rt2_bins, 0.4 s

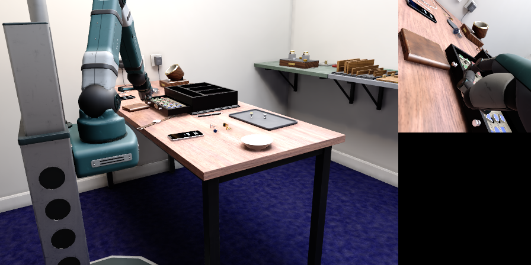R 341 491 52, 16 26 -95, 49 81 31, 0, tips 33 78 94, 29 110 121, 5 40 65. Base. Camera -80 -1011 419, 39 87 -31, 91 -42 -3

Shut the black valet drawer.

0 147 130 103 128 128 120 255 128 128 128 128 128 128 128 128 128 128 128 128
